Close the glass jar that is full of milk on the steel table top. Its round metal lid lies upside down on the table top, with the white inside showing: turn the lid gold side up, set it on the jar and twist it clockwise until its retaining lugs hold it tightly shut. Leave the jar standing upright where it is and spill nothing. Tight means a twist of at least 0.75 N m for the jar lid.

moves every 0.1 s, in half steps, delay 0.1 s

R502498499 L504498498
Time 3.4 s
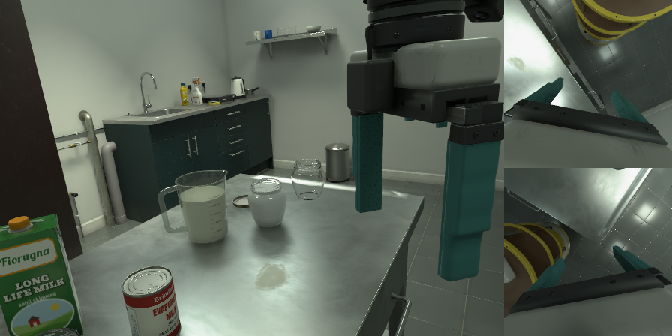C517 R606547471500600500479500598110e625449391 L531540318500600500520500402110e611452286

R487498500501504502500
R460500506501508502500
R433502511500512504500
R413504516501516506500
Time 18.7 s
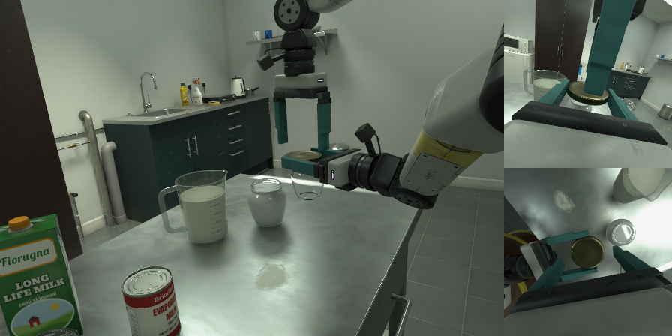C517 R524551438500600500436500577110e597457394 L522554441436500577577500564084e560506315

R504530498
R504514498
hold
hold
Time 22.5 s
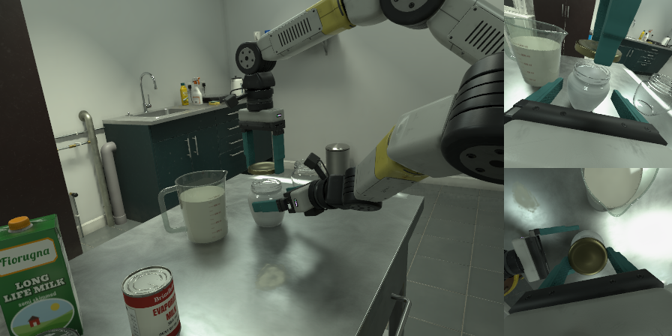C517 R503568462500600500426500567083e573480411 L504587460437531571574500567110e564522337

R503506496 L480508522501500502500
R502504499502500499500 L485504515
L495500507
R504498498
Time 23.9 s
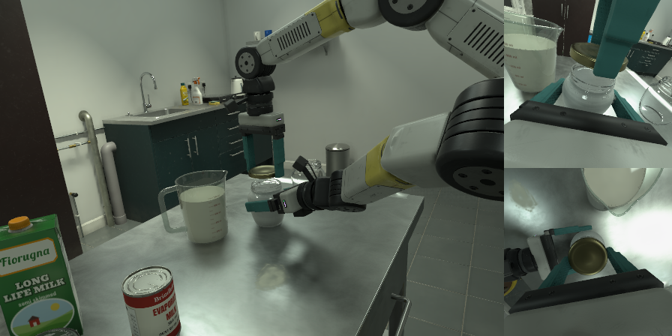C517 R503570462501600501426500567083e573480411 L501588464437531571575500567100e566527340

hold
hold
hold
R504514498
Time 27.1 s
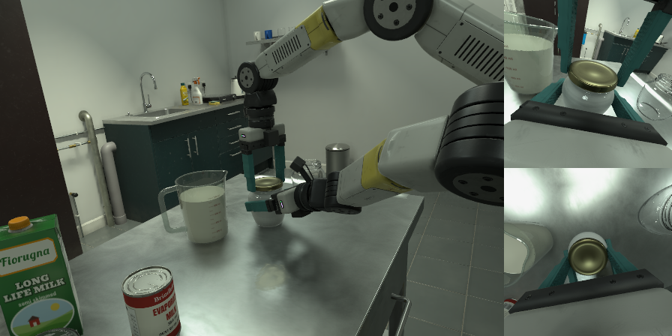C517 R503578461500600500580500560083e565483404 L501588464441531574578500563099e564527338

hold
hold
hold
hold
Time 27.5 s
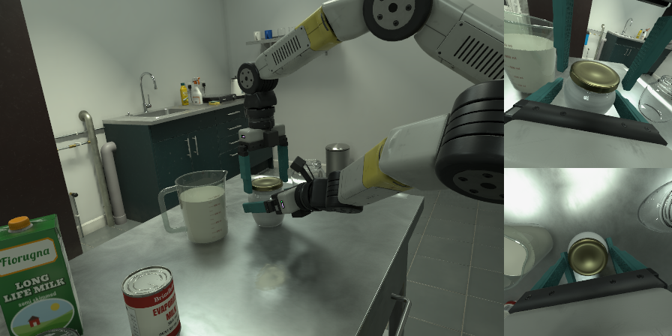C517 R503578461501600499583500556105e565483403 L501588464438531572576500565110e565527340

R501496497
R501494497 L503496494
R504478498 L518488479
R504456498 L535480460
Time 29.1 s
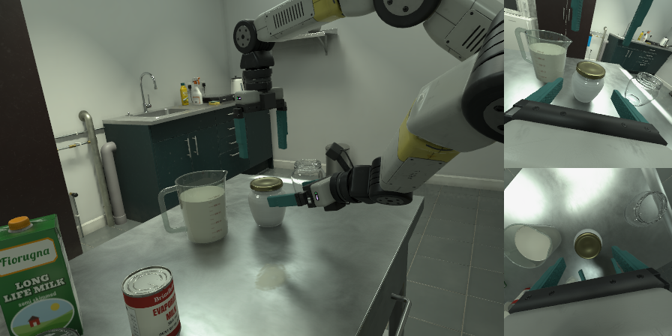C517 R503556461500600499584500554105e568479402 L516578447436531571574500567110e564508326

hold
hold
hold
hold
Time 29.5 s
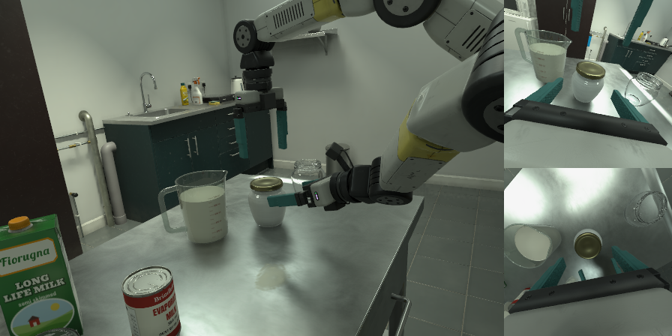C517 R503556461500600499584500554105e568479402 L516578447436531571574500567110e564508326

hold
hold
hold
hold
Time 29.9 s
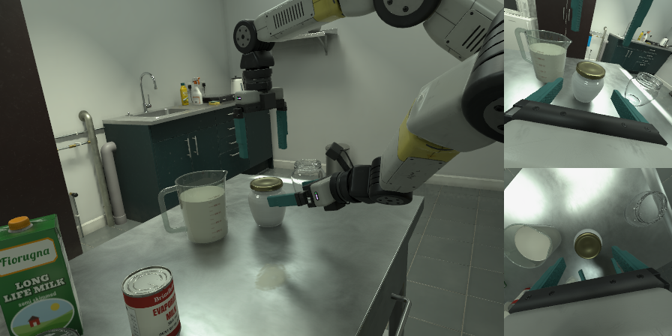C517 R503556461500600499584500554105e568479402 L516578447436531571574500567110e564508326

done
